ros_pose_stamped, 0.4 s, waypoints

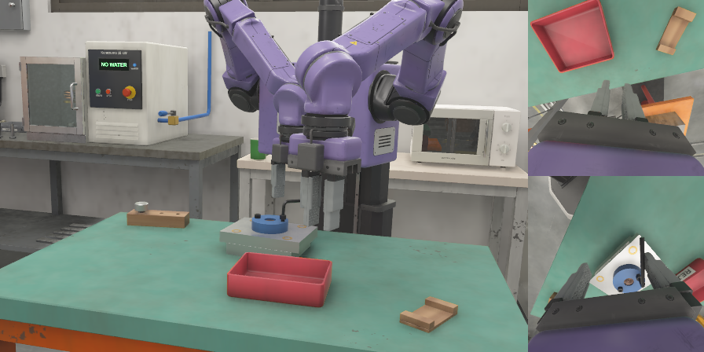R 329 100 104, 0 0 -100, 31 95 0, 94. L 600 350 154, 0 0 -100, 0 100 0, 24. Base. Camera 1257 768 360, -77 -62 -18, -63 78 2
right_pose: {position: {x: 0.3293, y: 0.1005, z: 0.1041}, orientation: {x: 0.156, y: 0.988, z: -0.002, w: 0.001}}
right_gripper: {position: 0.0940}
left_pose: {position: {x: 0.5998, y: 0.3499, z: 0.1539}, orientation: {x: 0.000, y: 1.000, z: 0.001, w: 0.001}}
left_gripper: {position: 0.0244}
base: {forward: 0.0000, left: 0.0000, turn_left: 0.000}

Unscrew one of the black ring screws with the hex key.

right_pose: {position: {x: 0.3898, y: 0.1234, z: 0.1039}, orientation: {x: 0.160, y: 0.987, z: -0.003, w: 0.017}}
left_pose: {position: {x: 0.6002, y: 0.3500, z: 0.1536}, orientation: {x: 0.000, y: 1.000, z: 0.000, w: 0.001}}
